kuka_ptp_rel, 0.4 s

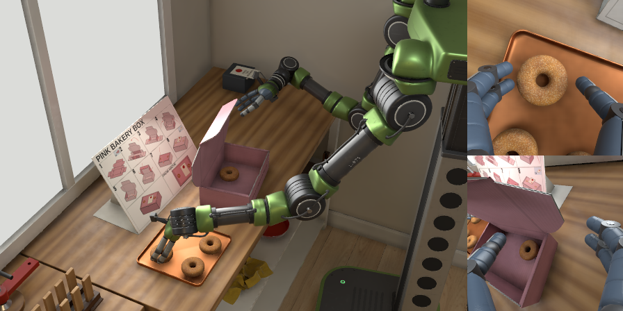R joints 22 8 100 81 -97 54, 610 -213 201, 71 49 -52, 36 -87 -33, 99, tips 0 -59 146, 12 58 147, -12 58 147. L joints 22 32 56 47 -82 56, 716 374 41, 45 2 -89, 6 -100 0, 77, tips 0 48 146, 12 -47 147, -12 -46 147. Torso joints 627. Base. Camera 163 1589 1414, 20 -77 -61, -97 -26 0

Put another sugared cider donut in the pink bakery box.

R: GRIP(99.6)
L: PTP_REL {A1 0.01, A2 0.38, A3 -1.83, A4 0.19, A5 0.98, A6 -1.09}
L: GRIP(55.6)
L: SET_thumb({thumb_x 0.0, thumb_y -12.3, thumb_z 0.0})
L: SET_index({index_x 0.0, index_y 11.4, index_z 0.0})
L: SET_middle({middle_x 0.0, middle_y 11.6, middle_z 0.0})
